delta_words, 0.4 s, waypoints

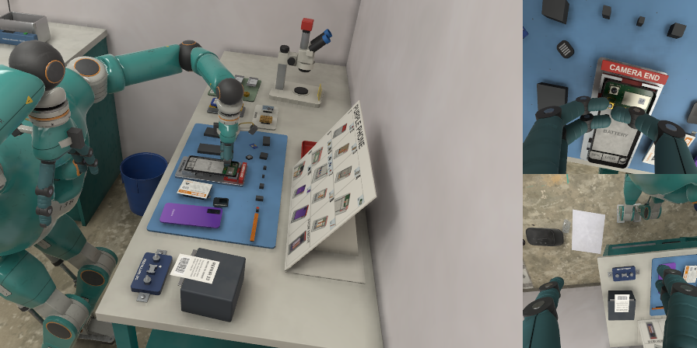R -301 507 579, 0 100 0, 15 0 99, 126, tips 0 -75 146, 12 74 147, -12 74 147. L -38 743 1027, 0 100 2, 7 2 -100, 0, tips 0 10 130, 12 -9 131, -12 -6 129. Base. Camera 782, 5 60 79, 100 -9 0

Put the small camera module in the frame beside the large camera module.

R right 0 L down 4 near 1 cw 2 close 1t500497498i500504498m500500500
